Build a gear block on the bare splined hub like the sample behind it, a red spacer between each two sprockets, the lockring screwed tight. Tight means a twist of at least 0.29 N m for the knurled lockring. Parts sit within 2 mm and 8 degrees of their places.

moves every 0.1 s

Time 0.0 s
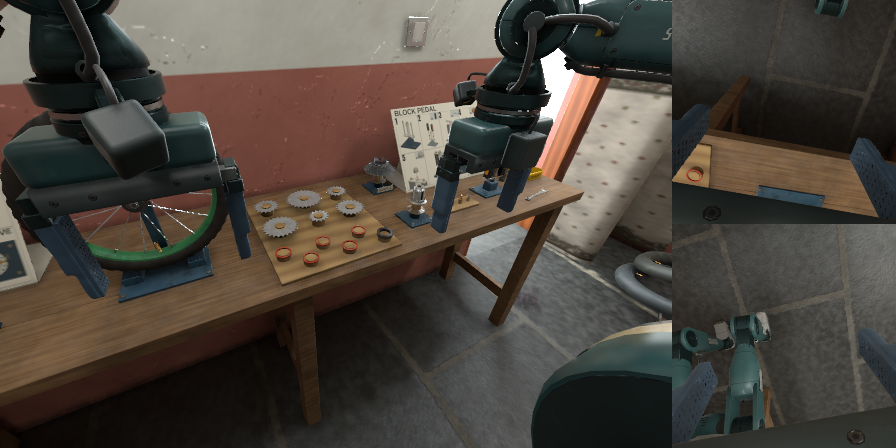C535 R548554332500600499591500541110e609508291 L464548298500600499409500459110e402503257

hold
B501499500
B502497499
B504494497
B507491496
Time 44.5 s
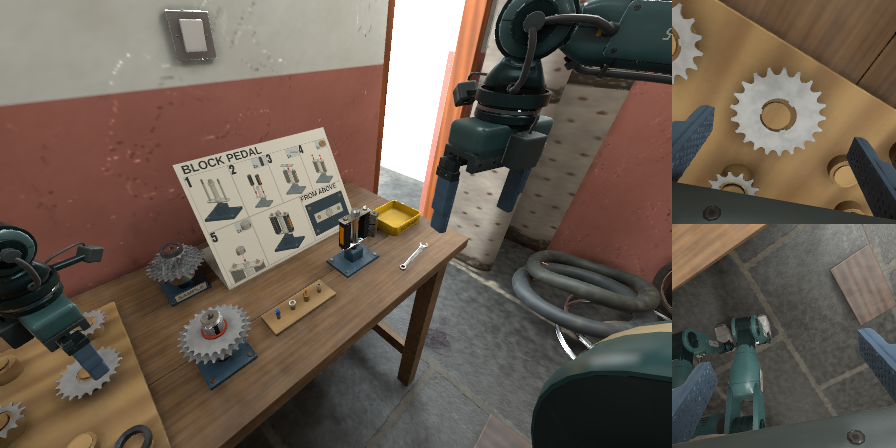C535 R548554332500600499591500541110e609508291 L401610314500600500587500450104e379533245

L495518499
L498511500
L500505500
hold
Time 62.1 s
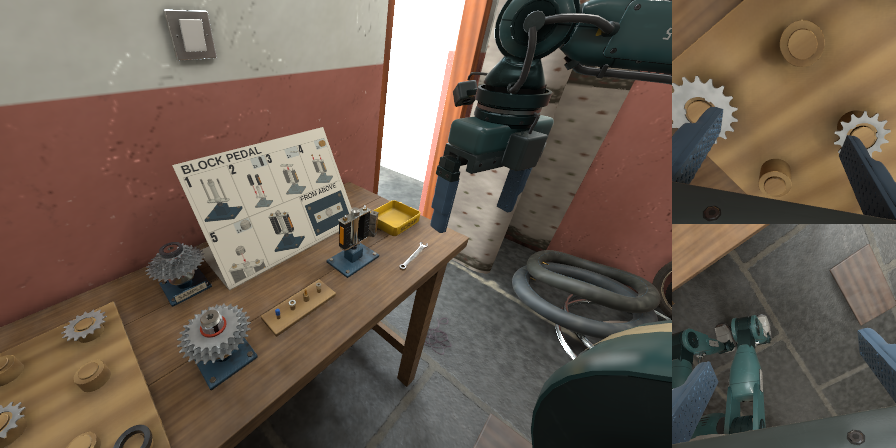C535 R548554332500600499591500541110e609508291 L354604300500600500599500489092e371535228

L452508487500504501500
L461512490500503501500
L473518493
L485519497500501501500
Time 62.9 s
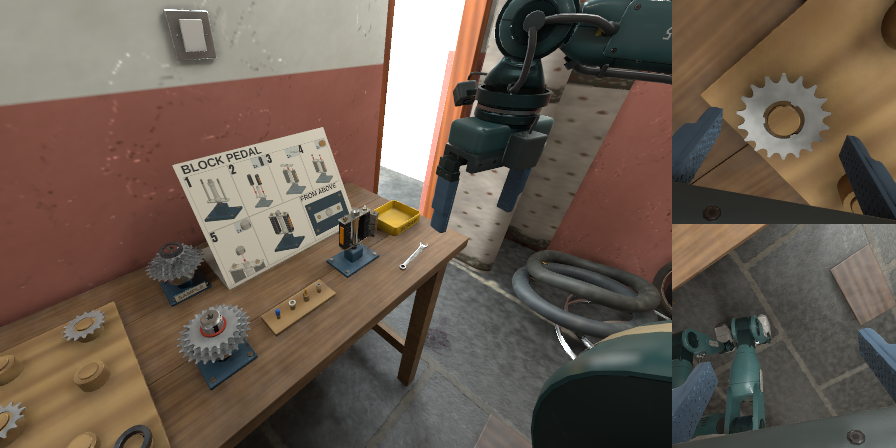C535 R548554332500600499591500541110e609508291 L336614295499600500599501484092e372542231

hold
L500505501500502500500
L500510501500503499500
L500512501500503499500
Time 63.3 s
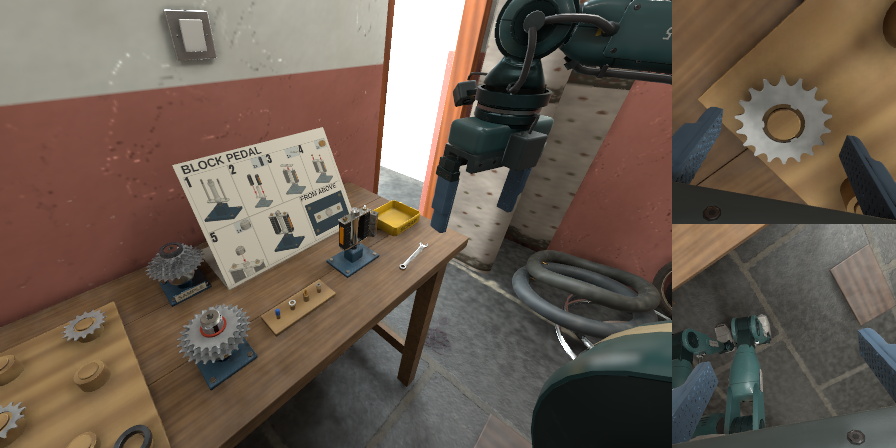C535 R548554332500600499591500541110e609508291 L336616296500600500598500482092e372543232

L499510501500502500500
L500508500
L500505500
hold
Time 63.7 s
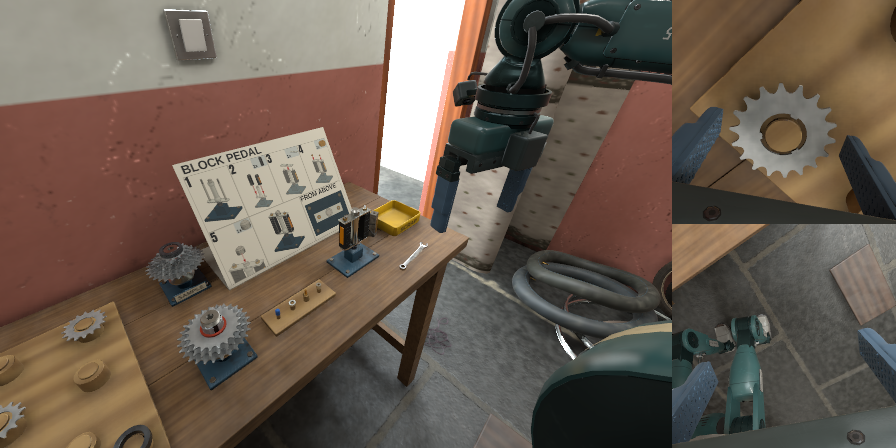C535 R548554332500600499591500541110e609508291 L335620296500600500598500480092e373545233

hold
L500500500500500500460
L500500500500500500460
L500500500500500500460
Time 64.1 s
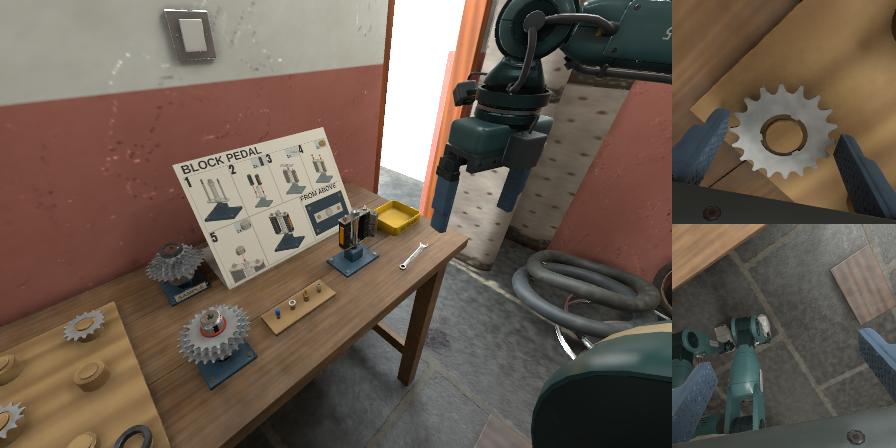C535 R548554332500600499591500541110e609508291 L335620296500600500598500480083e373545233

L500500500500500500460
L500500500500500500490
L500500500500500500490
L500499500500500500490
L500494499
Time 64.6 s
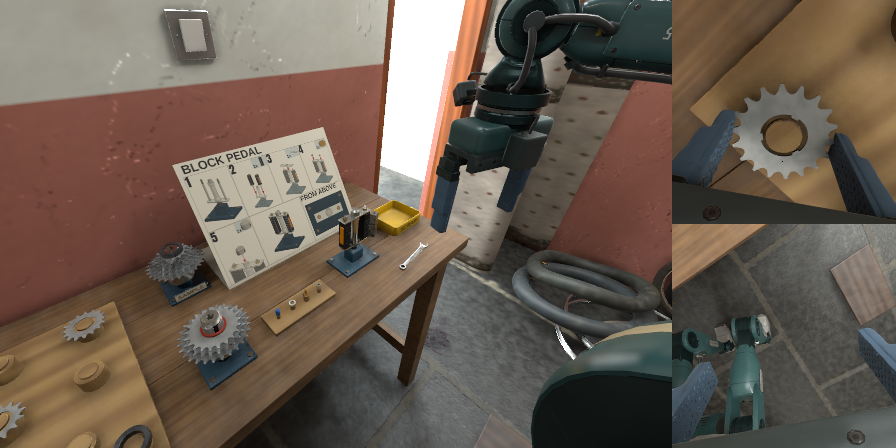C535 R548554332500600499591500541110e609508291 L336620296500600500598500480074e373545233

L501486500
L507478502
L517473504
L531476508500499500500e498481491
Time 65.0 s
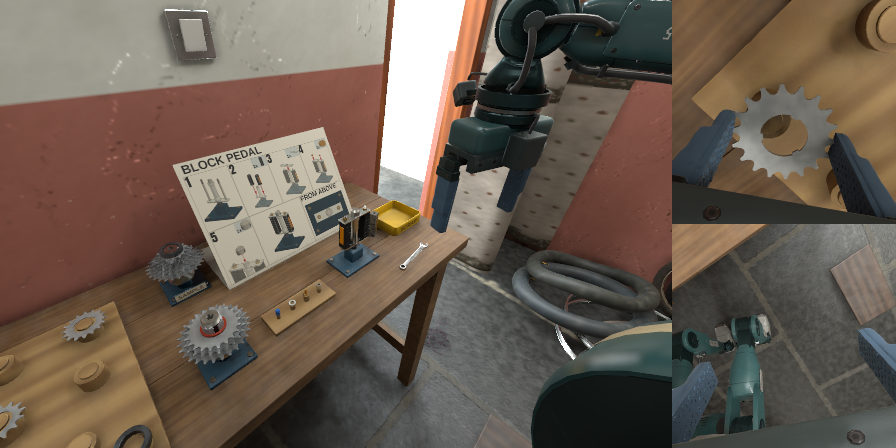C535 R548554332500600499591500541110e609508291 L341610297500600500598500481074e372541230

L544482512500498500500
L551488514500498500500
L552491514500498499500
L552492514500498499500
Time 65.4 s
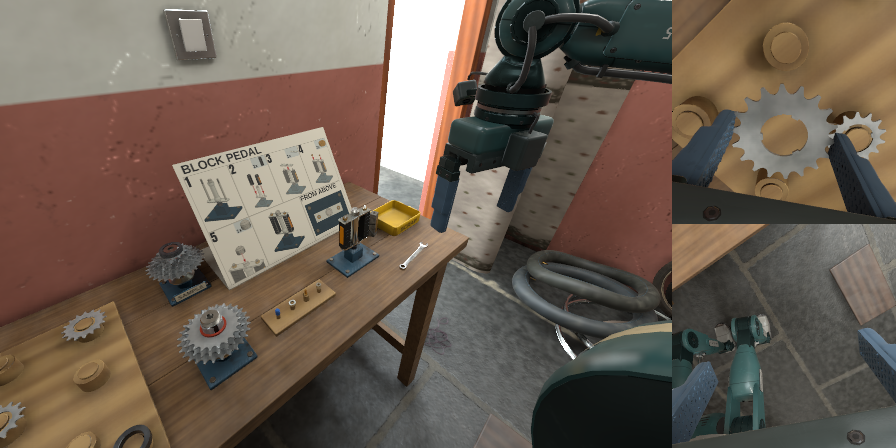C535 R548553332500600499591500541110e609508291 L363604303500600500599500484074e372535229

L553492514
L554492514500498500500
L553491514500497499500
L552491515e509490520
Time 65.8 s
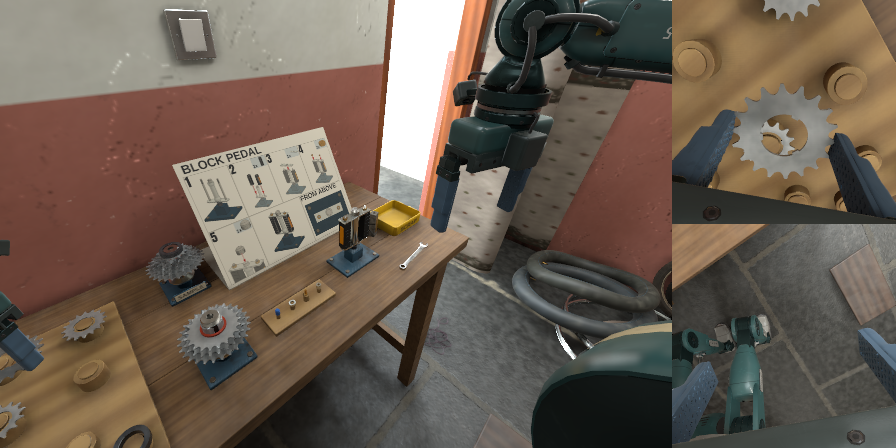C535 R548553332500600499591500541110e609508291 L386601309500600500599500487074e374532234

L553492515500498500500
L553492514500498500500
L552492514500498499500
L552493514500498499500
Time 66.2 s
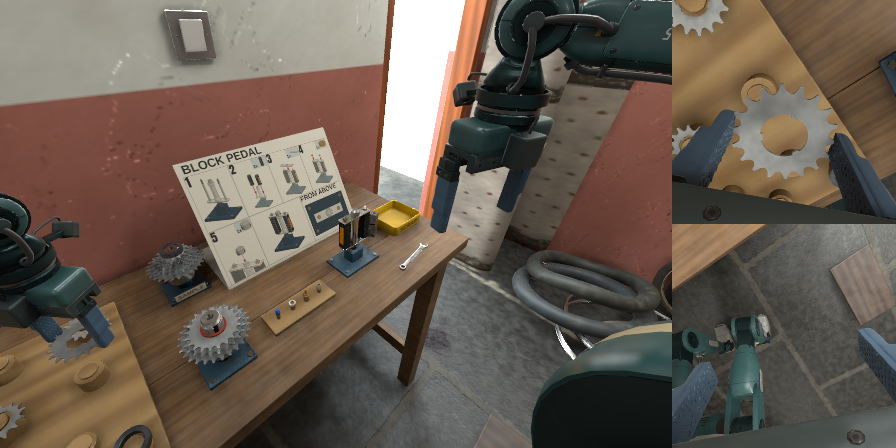C535 R548554332500600499591500541110e609508291 L406598314500600500599500490074e379529245

L553494514500498500500
L553495514500498500500e523491529
L553497514500498500500
L551499514
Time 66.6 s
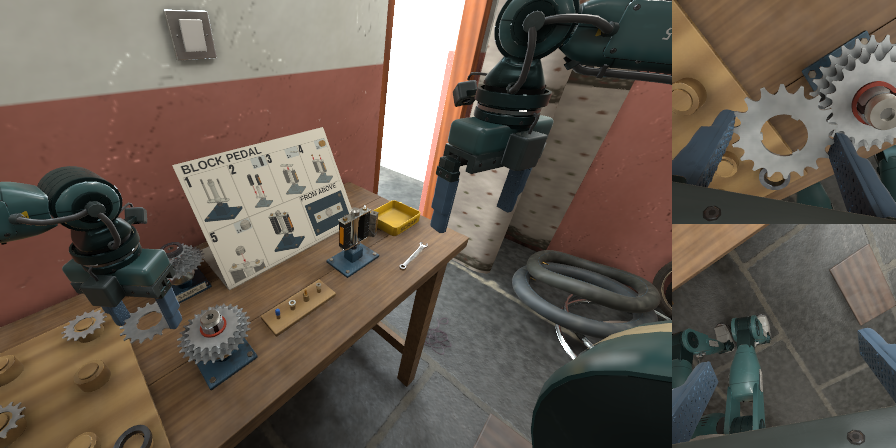C535 R548554332500600499591500541110e609508291 L432596321499600500600501493074e389526258

L549500513500499499500
L541502511
L532504509501499500500
L519507505
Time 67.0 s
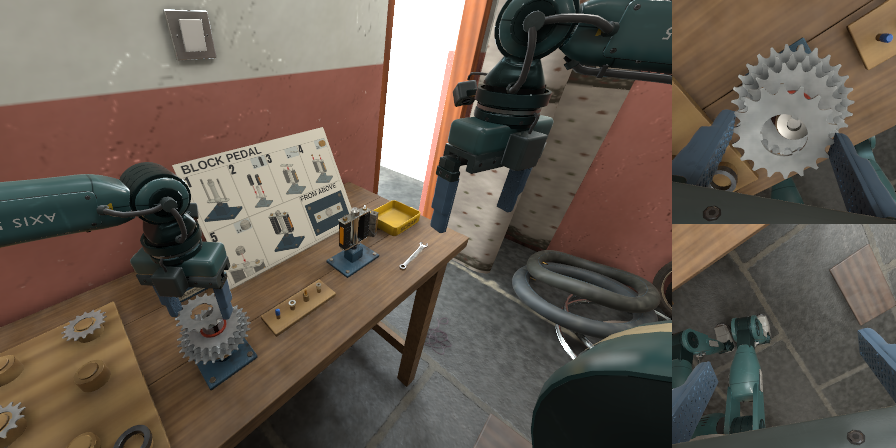C535 R548554332500600499591500541110e609508291 L449597325500600500600500494074e400526268

L508509502
L501506500
L500502500
hold
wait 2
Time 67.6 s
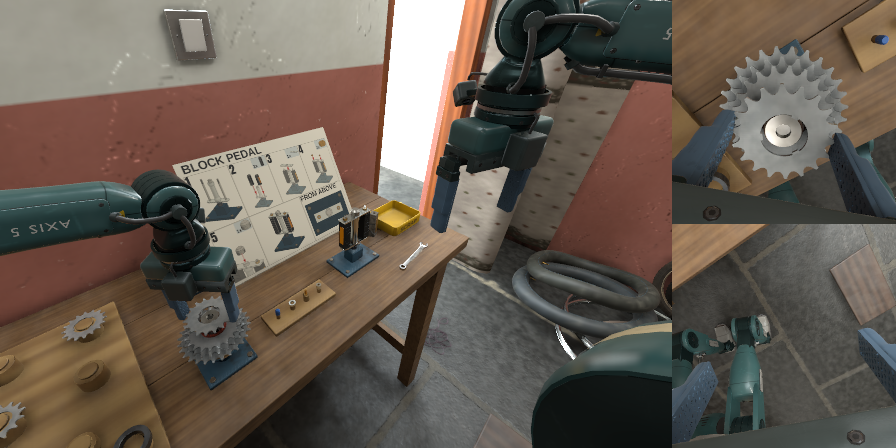C535 R548554332500600499591500541110e609508291 L450599325500600500600500494074e401528269

L499502501
L499503501
L500504501
L500504500
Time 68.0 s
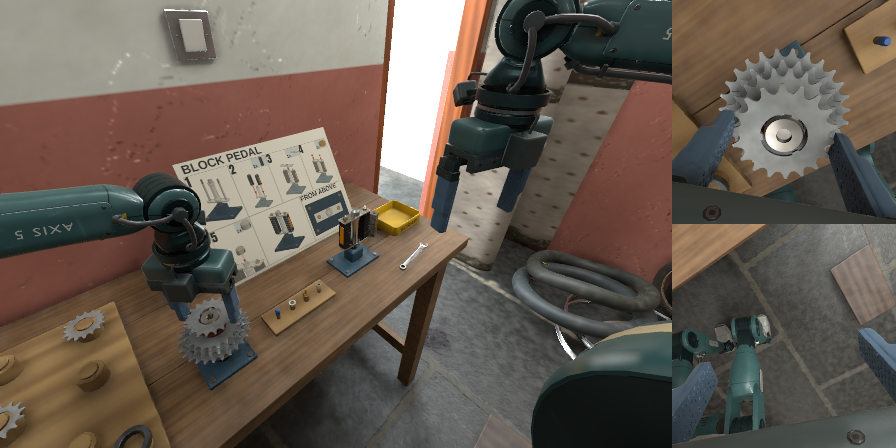C535 R548554332500600499591500541110e609508291 L449600326500600500600500494074e401528269

L500505500
L500505500
L500505500
L500505500
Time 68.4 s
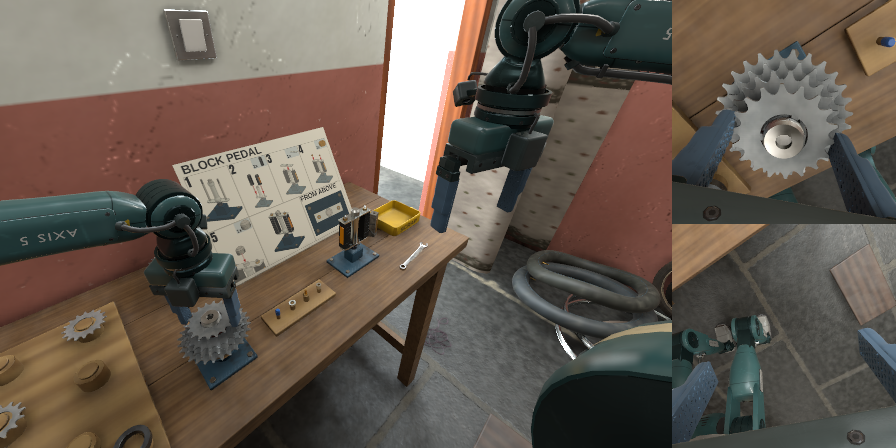C535 R548554332500600499591500541110e609508291 L449603326500600500600500494074e401529270

L500505500
L499505500
L499505500
L500505500
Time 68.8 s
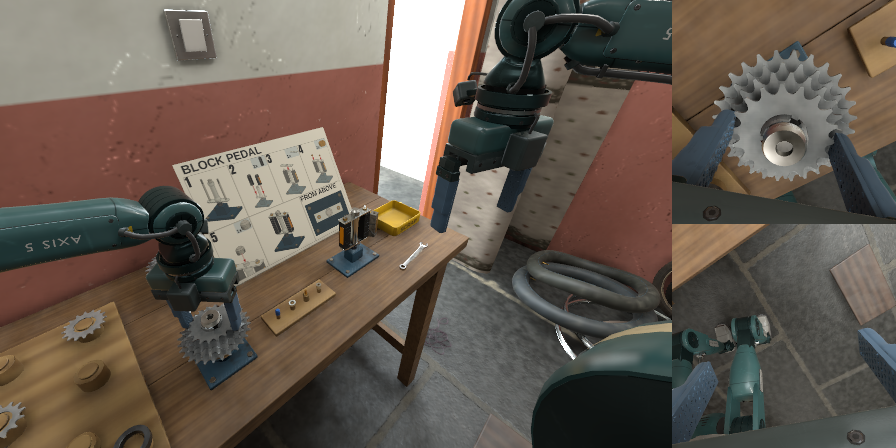C535 R548554332500600499591500541110e609508291 L449605325500600500600500494074e401531270

L500504500
L500503500
hold
hold
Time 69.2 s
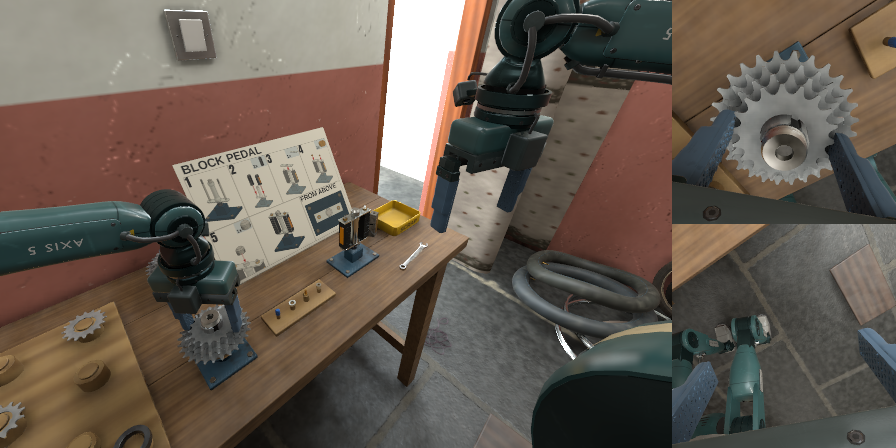C535 R548554332500600499591500541110e609508291 L449606325500600500600500494074e401531270

L500501500500500500513
hold
hold
hold
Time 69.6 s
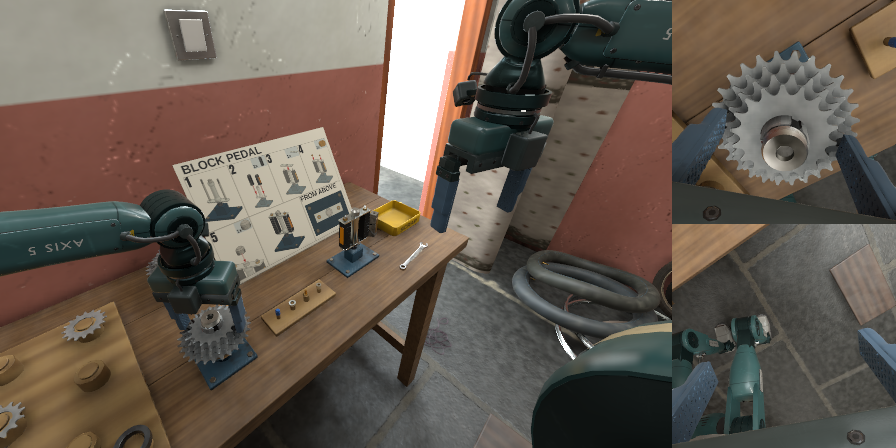C535 R548554332500600499591500541110e609508291 L449606325500600500600500494086e401531270

L500499500
L500492500
L500483500500500500471
L499474499
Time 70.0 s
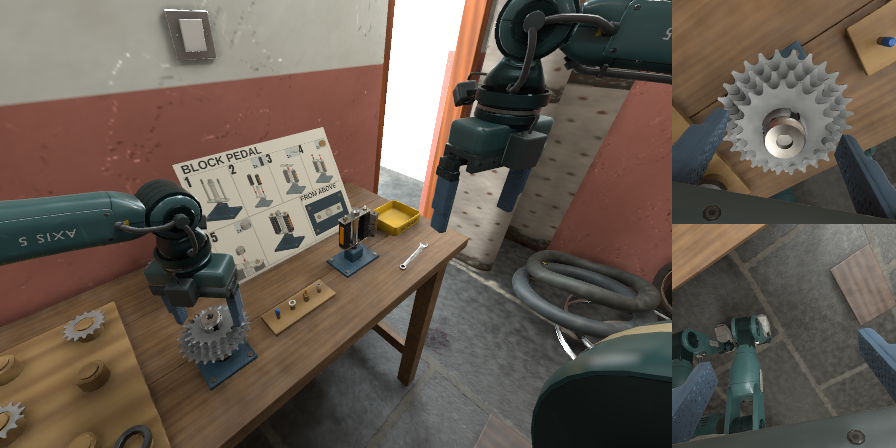C535 R548554332500600499591500541110e609508291 L449601325500600500600500494080e401529269

L497472495
L488479484
L477489471
L470496463e469490467
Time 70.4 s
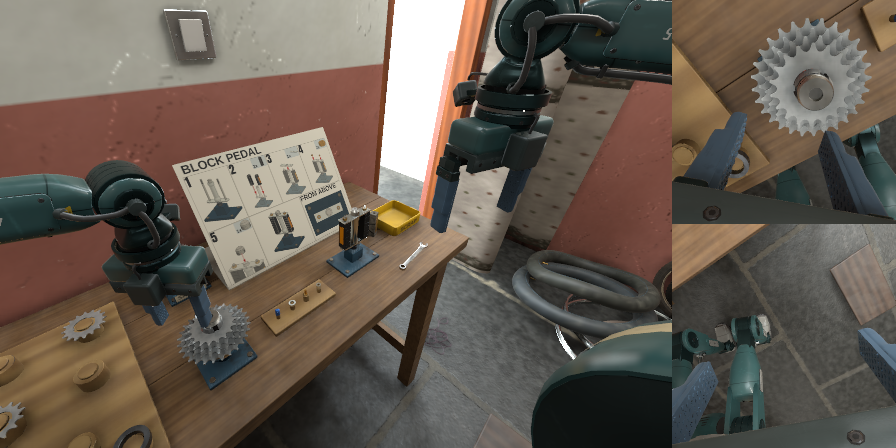C535 R548554332500600499591500541110e609508291 L442593317500600501600500494058e394524263

L468501459
L467505457
L466508457499501500500
L466510457
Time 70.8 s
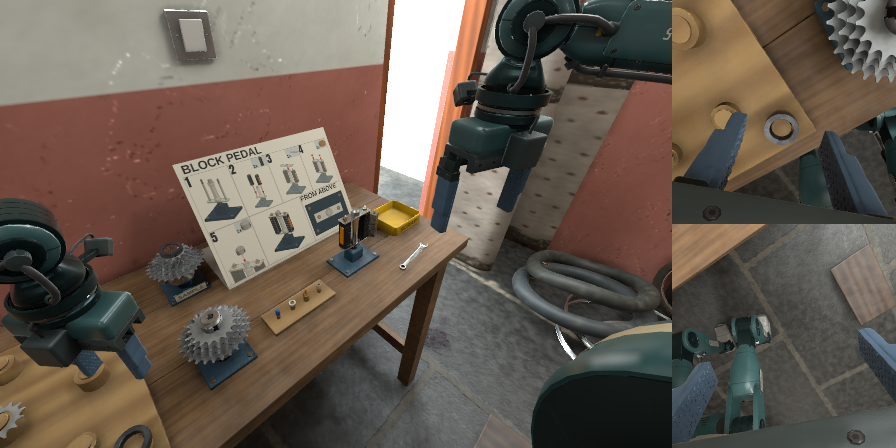C535 R548554332500600499591500541110e609508291 L428595298500600501600500494058e380524245

L467512457
L467512457
L467512458
L467512459e488512446
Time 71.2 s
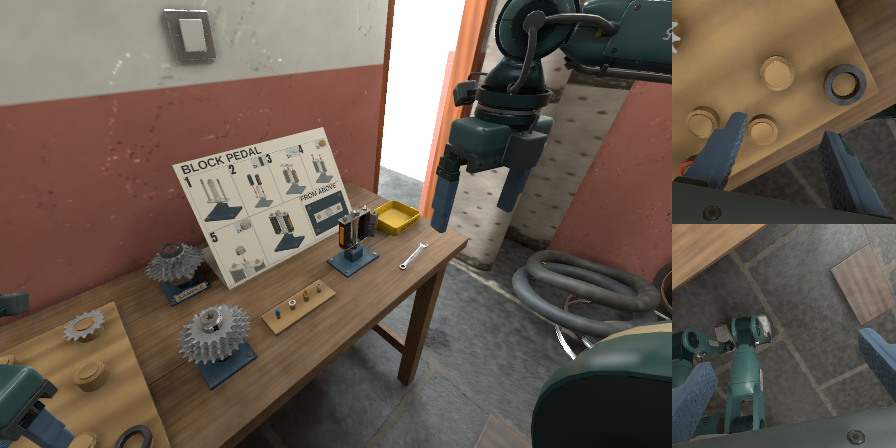C535 R548554332500600499591500541110e609508291 L413601280500600500600500493058e371529222

L467513458
L467512458
L467512458499500500500
L468512460
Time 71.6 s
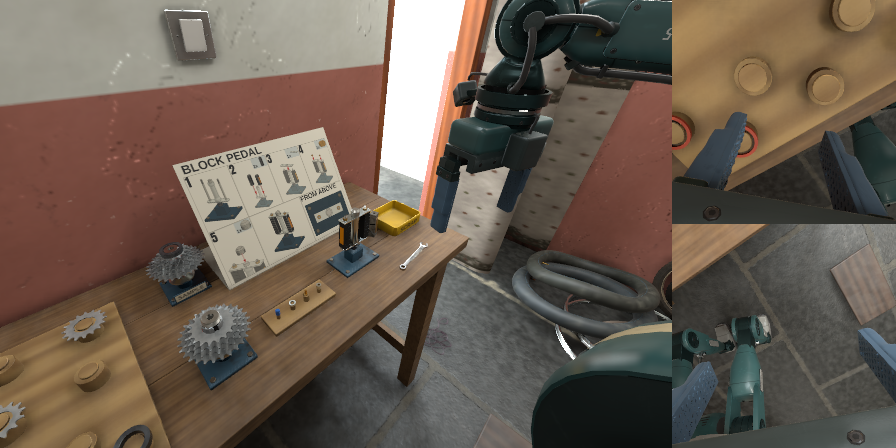C535 R548554332500600499591500541110e609508291 L398606262500600500600500493058e369537196

L471514462
L479518471
L487522482
L493519493499501501500
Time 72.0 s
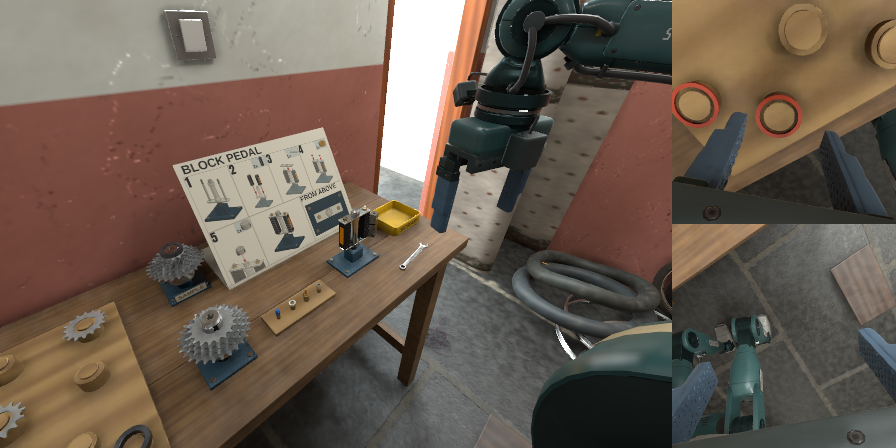C535 R548554332500600499591500541110e609508291 L390614251500600500600500493058e374544179

L497513498
L500507500
hold
hold
hold
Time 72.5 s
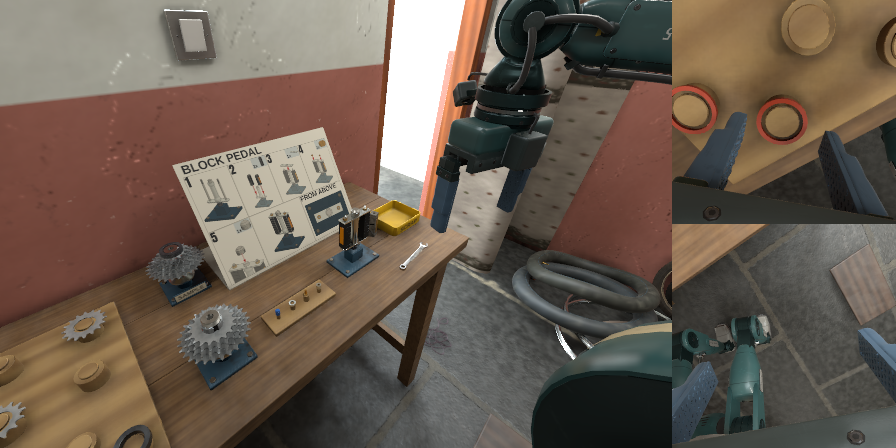C535 R548554332500600499591500541110e609508291 L390617250500600499600500492058e374544179

L499504500
L498508500501500500500
L499510500
L500509500
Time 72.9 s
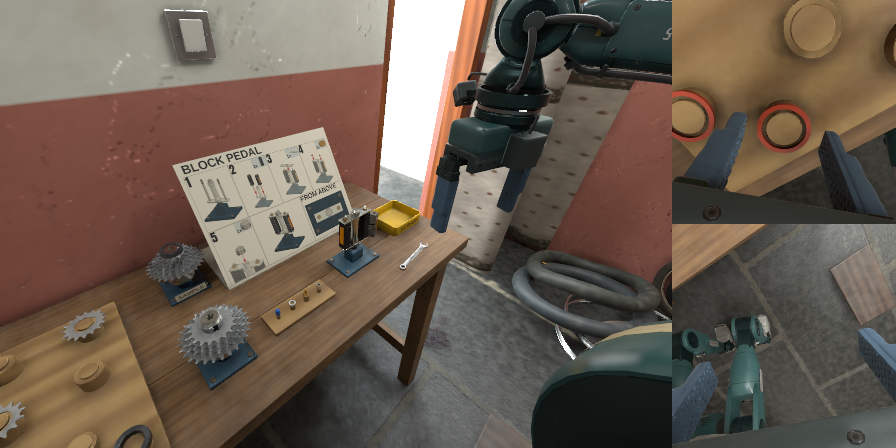C535 R548554332500600499591500541110e609508291 L390620251500600500600500492058e373544179

L500507500
L499505500
hold
hold
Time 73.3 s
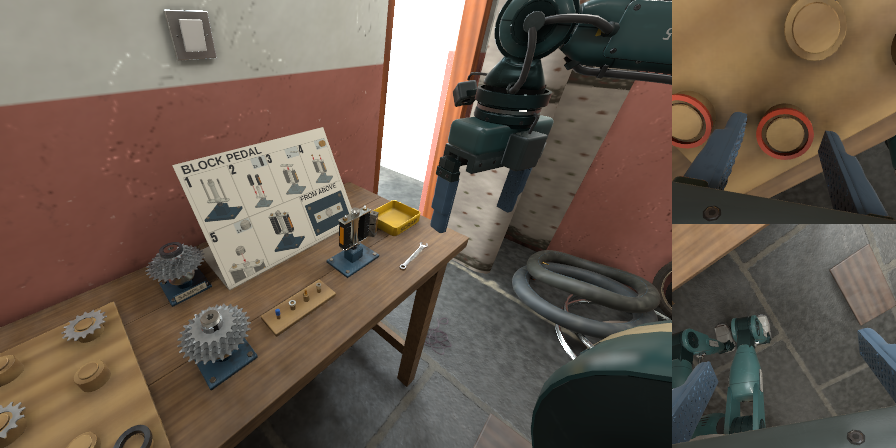C535 R548554332500600499591500541110e609508291 L389622251500600500600500492058e373544180

L500500500500500500460
L500500500500500500460
L500500500500500500460
L500500500500500500460
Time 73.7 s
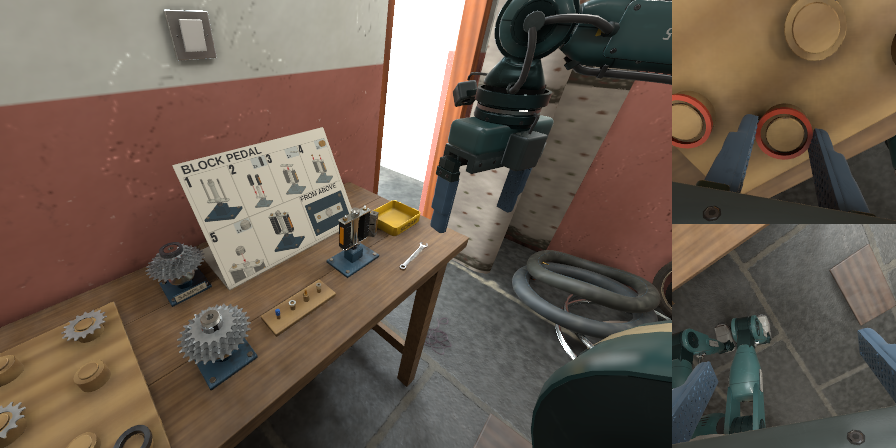C535 R548554332500600499591500541110e609508291 L389622251500600500600500492041e373544180

L500500500500500500490
L500500500500500500490
L500499500500500500490
L500494500
L501487500
L504480504
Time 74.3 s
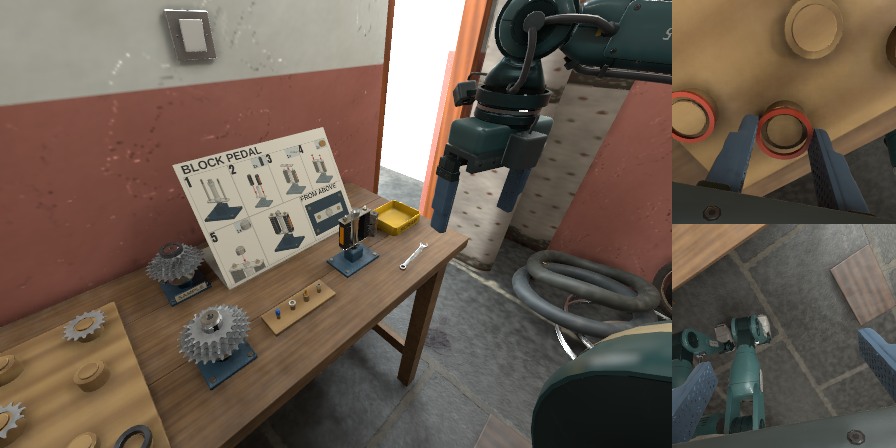C535 R548554332500600499591500541110e609508291 L390619251500600500600500492041e374544179

L508474510
L516474521
L524478530
L528483537
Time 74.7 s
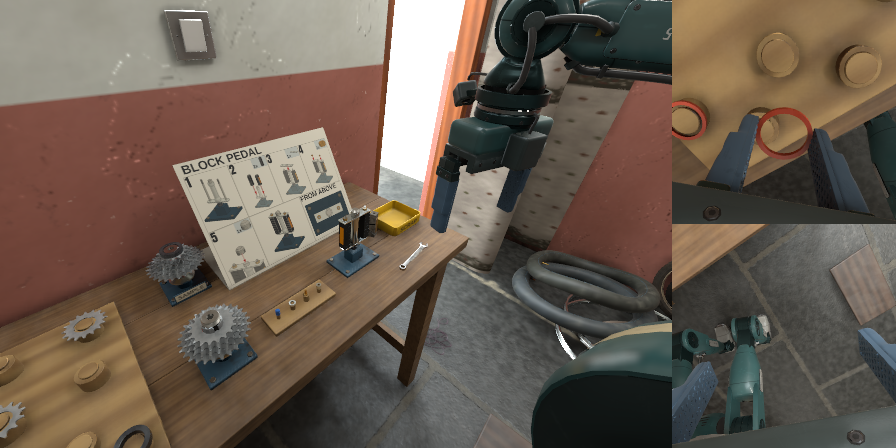C535 R548554332500600499591500541110e609508291 L396608259499600500600501492041e370541189

L530487539
L531489539
L531488539
L531488540
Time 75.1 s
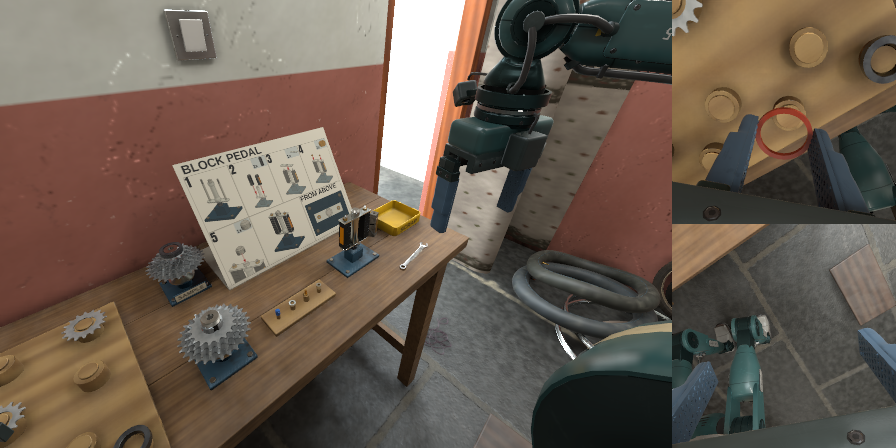C535 R548554332500600499591500541110e609508291 L410603276499600500600501492041e369534214

L532488540e511487553
L532489539e514486549
L531489539e518488547
L531490540
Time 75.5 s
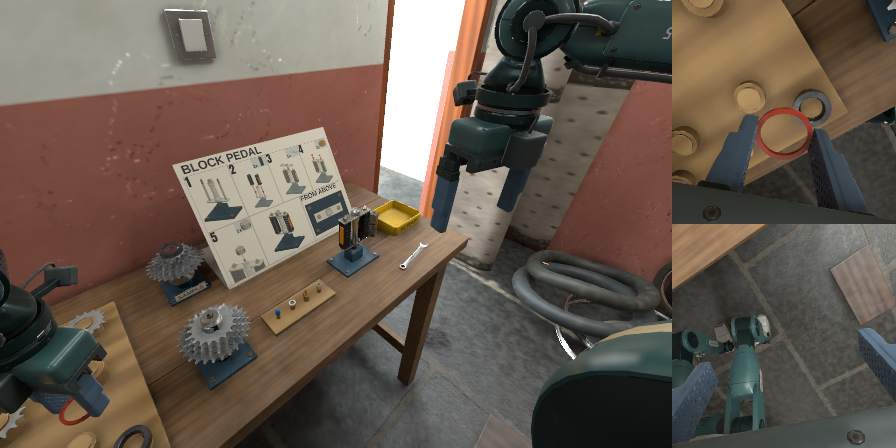C535 R548554332500600499591500541110e609508291 L424598293500600500600500493041e375529237

L531492540
L532494540
L532496540
L530498539
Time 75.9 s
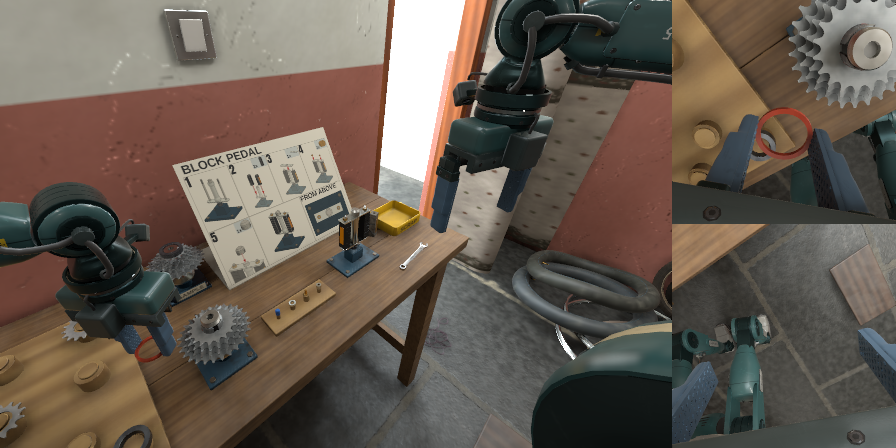C535 R548554332500600500591500541110e609508291 L438595311500600499600500493041e387528256

L528500536
L523503530
L517505523
L509508513
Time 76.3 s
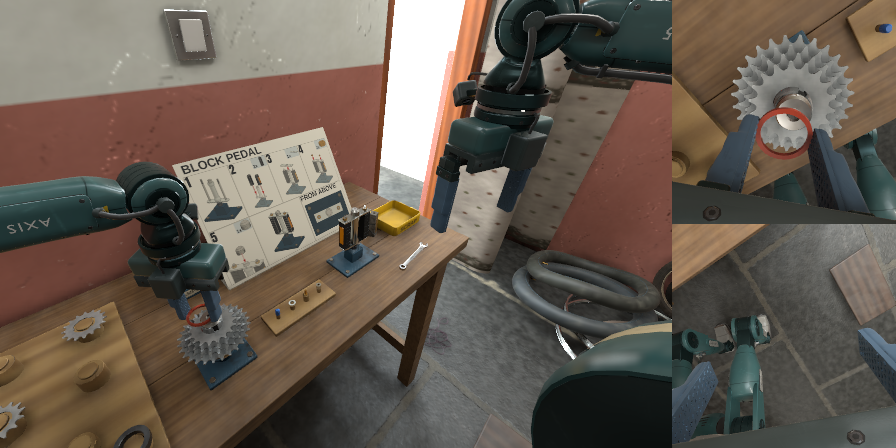C535 R548554332500600499591500541110e609508291 L448596324500600499600500492041e399529268

L503509505
L500506501
hold
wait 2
L500501501
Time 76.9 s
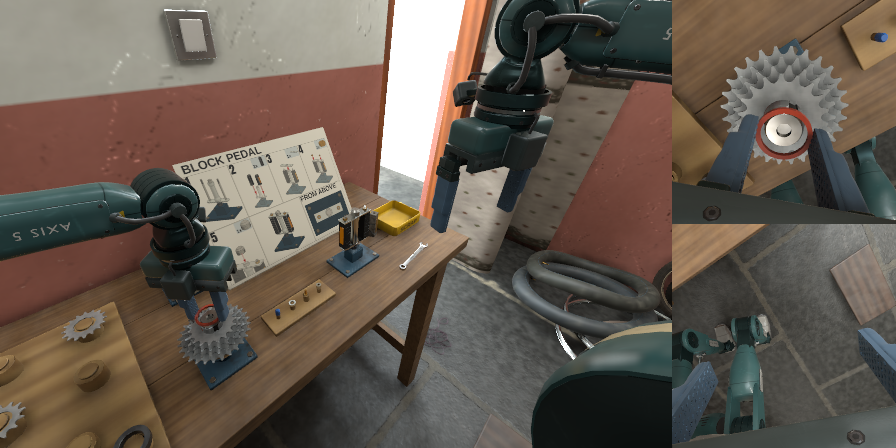C535 R548554332500600499591500541110e609508291 L449599325500600500600500492041e400531269

L500502501
L500504500
L500505500
L500506500
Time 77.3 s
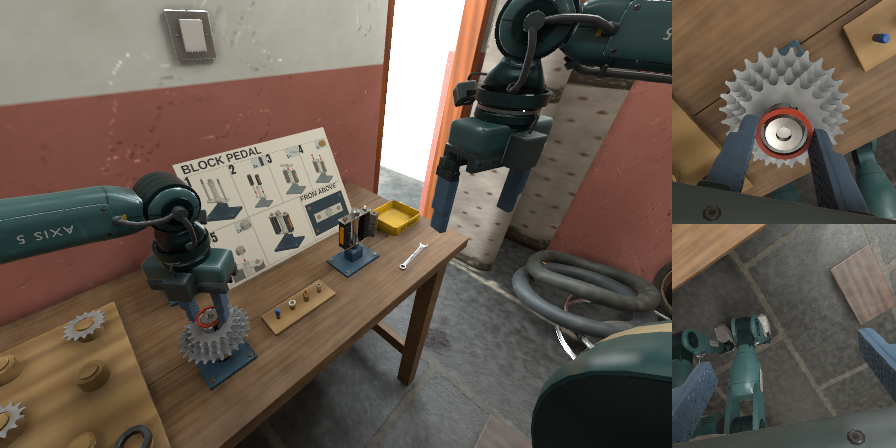C535 R548554332500600499591500541110e609508291 L449600325500600500600500492041e400532269

L500505500
L500505500
L500505500
L499505500
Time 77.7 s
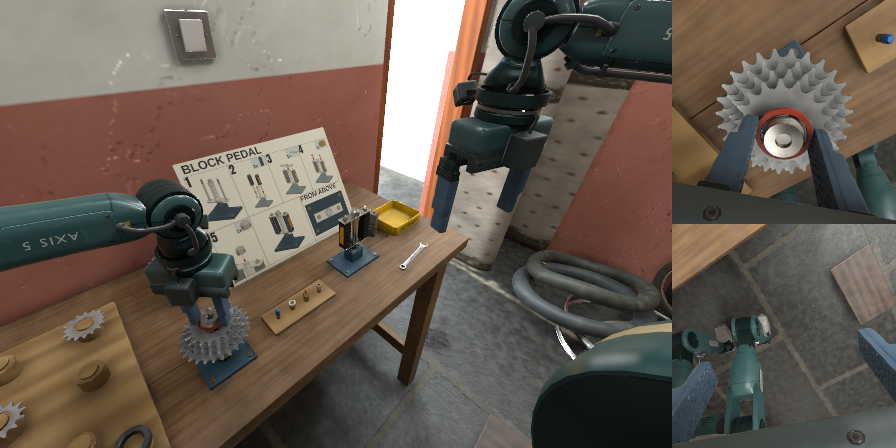C535 R548554332500600499591500541110e609508291 L449602325500600500600500492041e400533270

L499505500
L500506500e501498500
L500506500e501498500
Le500500500
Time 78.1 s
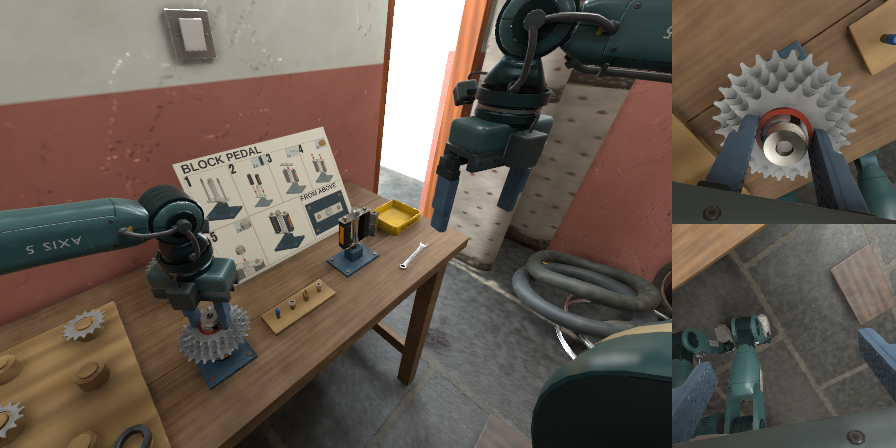C535 R548553332500600499591500541110e609508291 L449604325500600500600500492041e401532270

hold
hold
hold
L500501500500500500511
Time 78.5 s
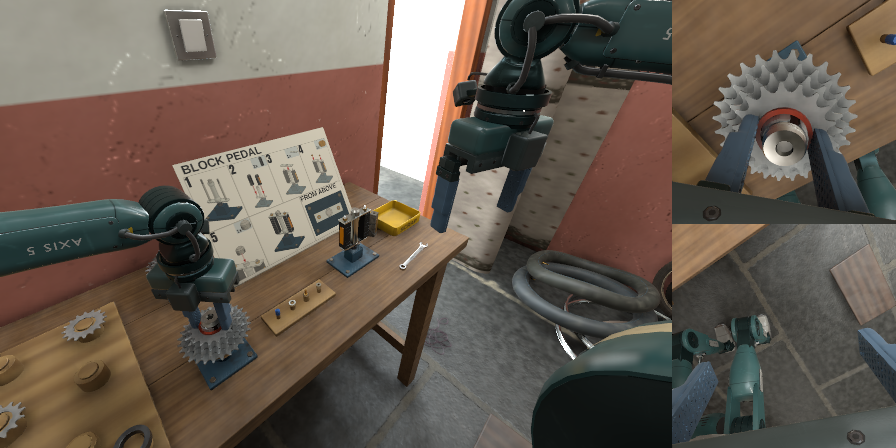C535 R548554332500600499591500541110e609508291 L449605325500600500600500492041e401533270

hold
hold
hold
L500500500500500500533
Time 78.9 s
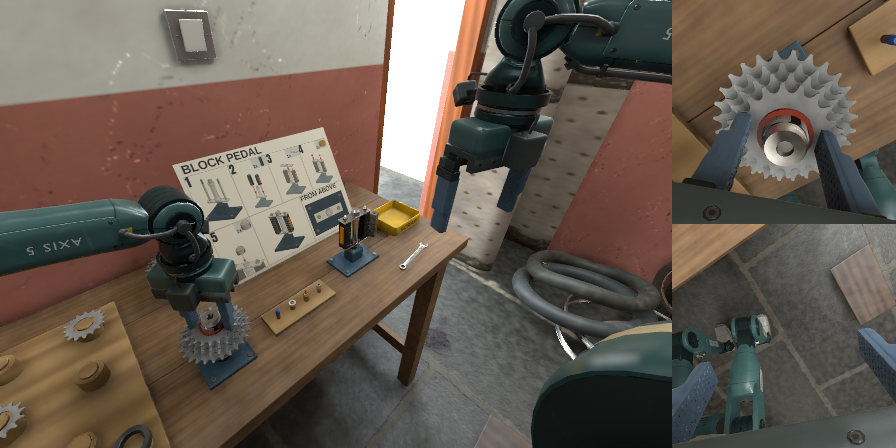C535 R548554332500600499591500541110e609508291 L449605326500600500600500492055e401533270

L500494500
L500485500
L498476500
L494474501
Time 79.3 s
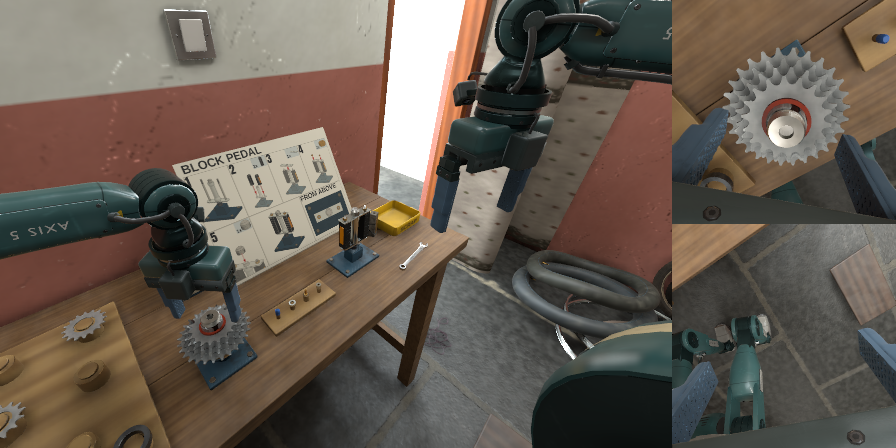C535 R548554332500600499591500541110e609508291 L448597326500600500600500492084e400530269

L479481503500503500500
L464490506500506500500
L453497507500509500500
L449502508500511500500
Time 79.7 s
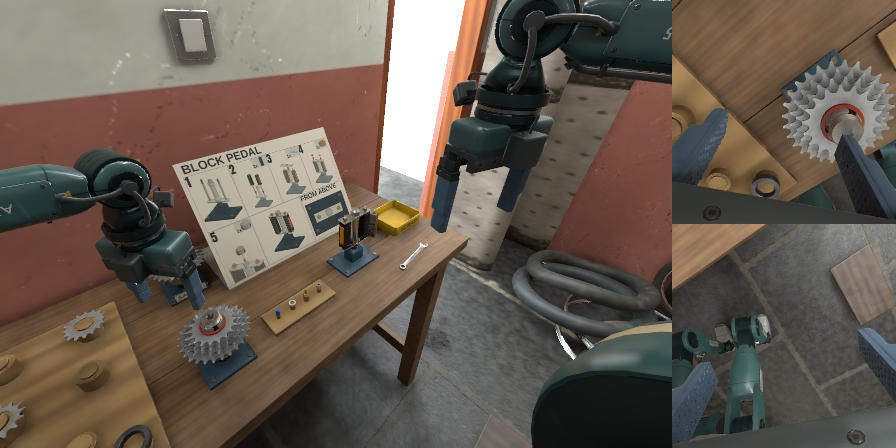C535 R548554332500600499591500541110e609508291 L432593328500600500598500482084e395529264

L449507508500512500500
L449510507500512500500
L449512507500513501500
L449513508500514501500
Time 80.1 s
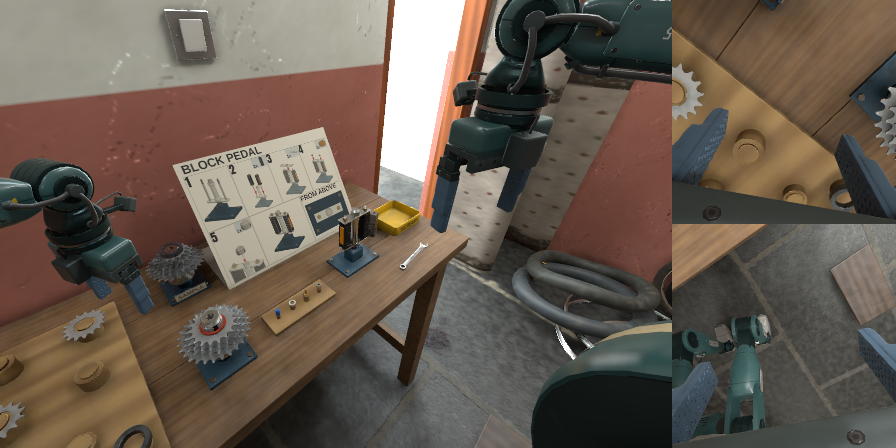C535 R548554332500600499591500541110e609508291 L410598332500600500593500464084e389533260

L449514508500513500500
L450515508500512500500
L453515507500511501500
L458516507500509501500
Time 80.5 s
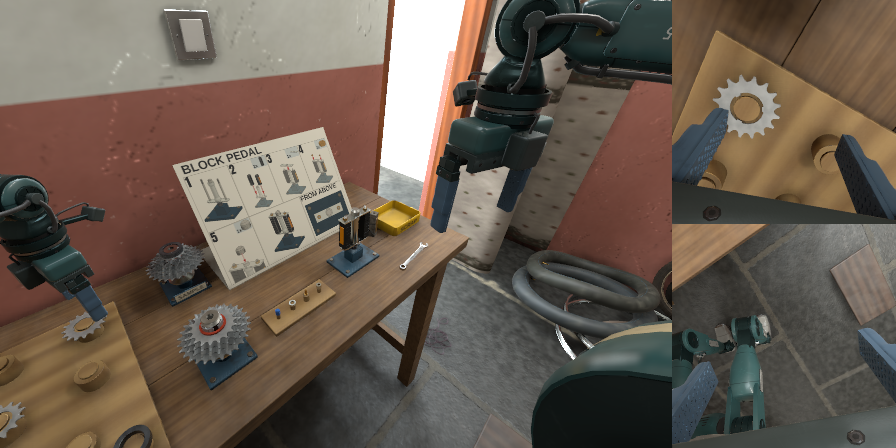C535 R548554332500600499591500541110e609508291 L389604335500600500586500448084e389539260

L469519505500506501500
L481522504500504501500
L492519502
L498513501
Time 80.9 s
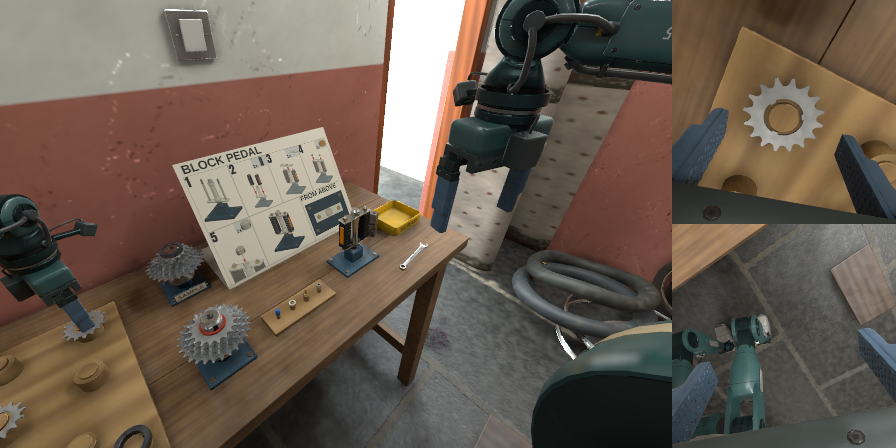C535 R548554332500600499591500541110e609508291 L381613336500600499583500444084e391545263

L501506501
hold
hold
L500500500
L499501500
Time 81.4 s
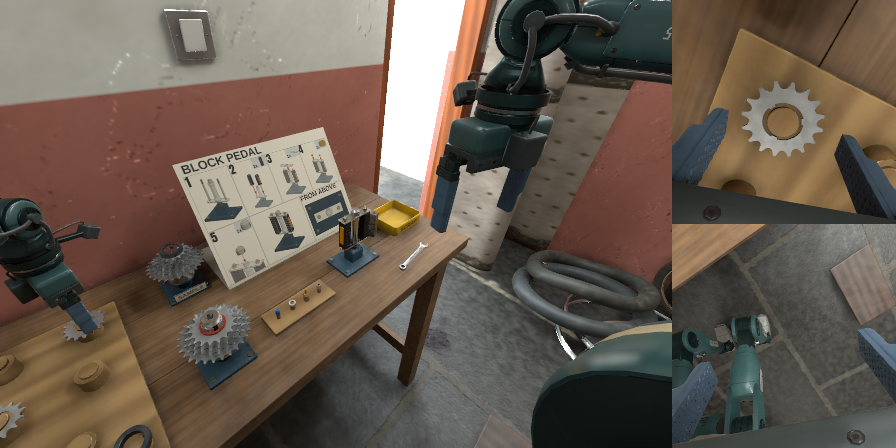C535 R548554332500600499591500541110e609508291 L381614337500600500583500444084e392545263

L499506499
L499511499500501499500
L499512499
L500510500
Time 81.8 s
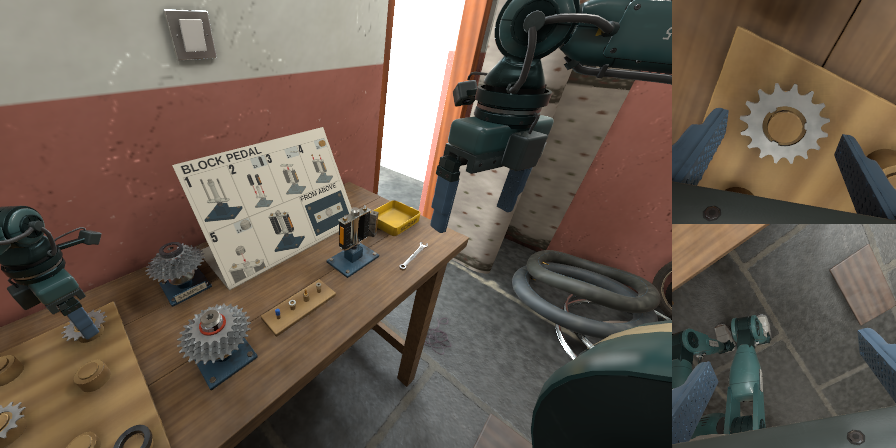C535 R548554332500600499591500541110e609508291 L381618336500600500582499443084e392548263

L500508500
L500506500
hold
hold
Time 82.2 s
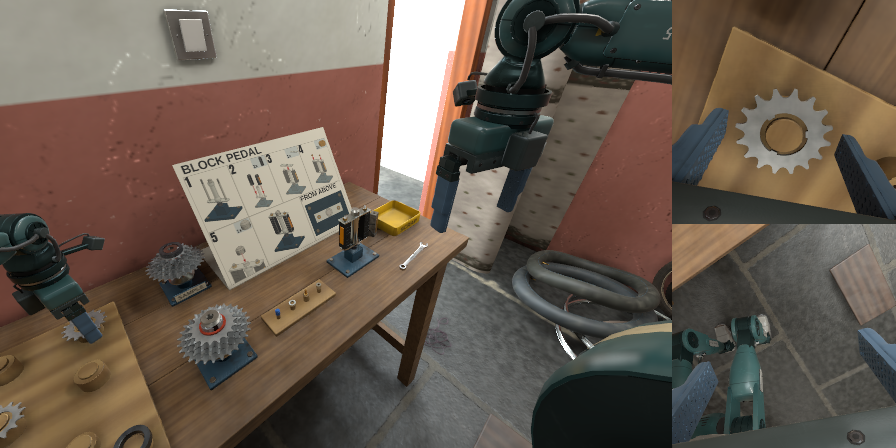C535 R548554332500600499591500541110e609508291 L381620336500600500582499443084e393549264

L500500500501500500460
L500500500501500500460
L500500500500500500460
L500499500500500500460
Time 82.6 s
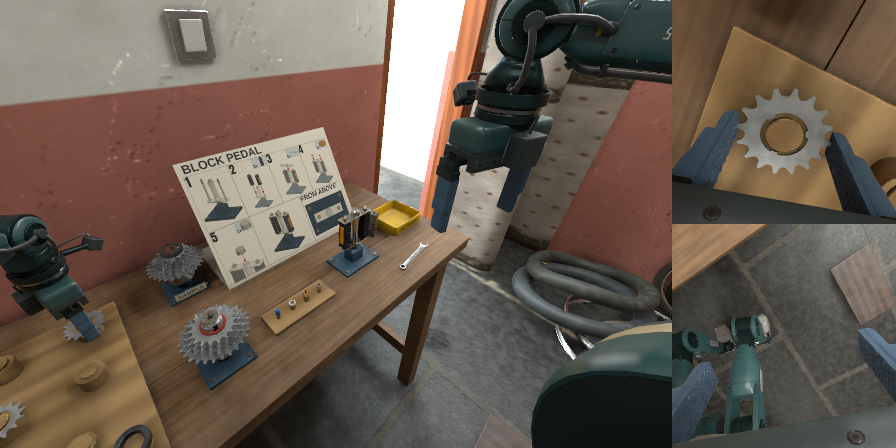C535 R548554332500600499591500541110e609508291 L381620336500600500582500443066e392549263

L500500500500500500460
L500500500500500500490
L500499500500500500490
L500493500500500500490
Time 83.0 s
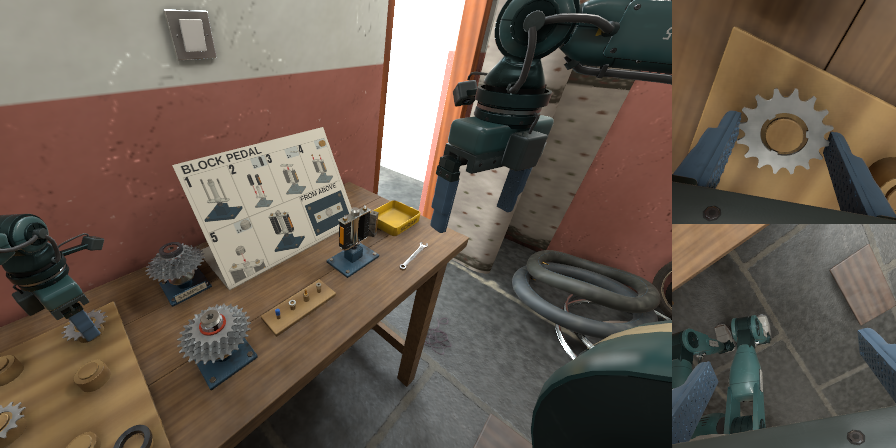C535 R548554332500600499591500541110e609508291 L381620336500600500582500443066e392549263

L501486500500499500500
L506478499500495500500
L512473498500490500500
L519474497500486500500
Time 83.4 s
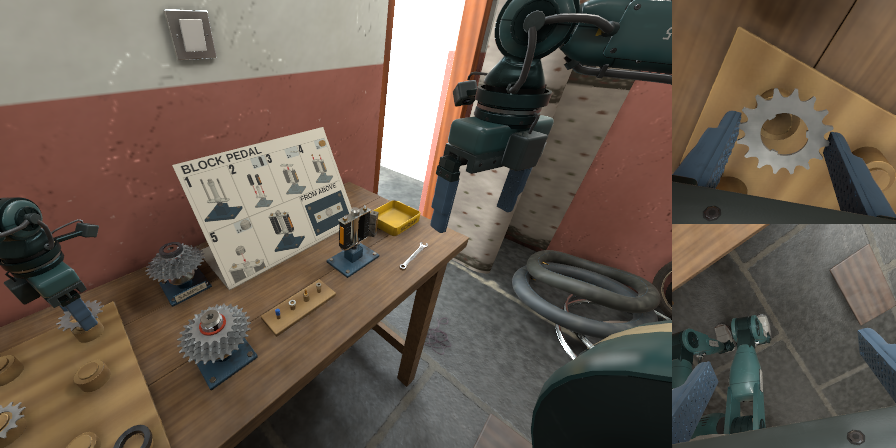C535 R548554332500600499591500541110e609508291 L384611336500600501587500450066e390544261

L526480496500483500500
L528486496499482500500e498487496
L527489496499482499500e500486498
L526490496500481499500e500489500
